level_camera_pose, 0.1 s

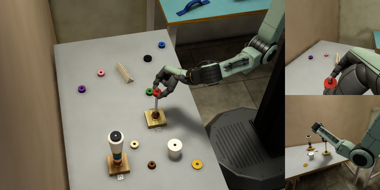R 73 1231 1046, -54 82 -18, -32 0 95, 16, tips 20 32 149, 20 81 150, 8 53 79, -14 50 70. Camera 2228, 1 77 64, 100 -1 0
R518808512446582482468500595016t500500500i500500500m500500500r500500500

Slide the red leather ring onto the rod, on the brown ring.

R518818512446582482467500595000t501506499i501494499r500500501
